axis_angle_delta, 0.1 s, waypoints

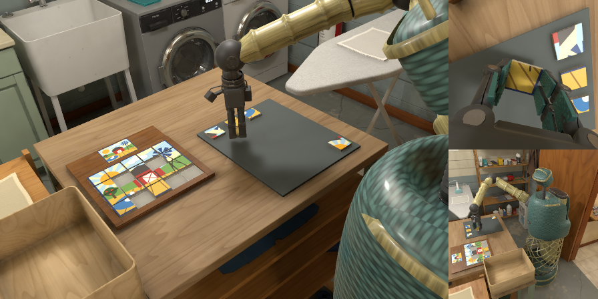R 729 -154 71, 0 -1 -100, 77 -64 1, 50. Base. Camera -112 534 794, 64 -48 -59, -65 -76 -8

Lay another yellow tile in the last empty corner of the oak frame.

position: -0.6 7.2 -0.1; rotation: 0.03 -0.01 -1.00 19.7; gripper: 4.7
base: 0.0 0.0 0.0
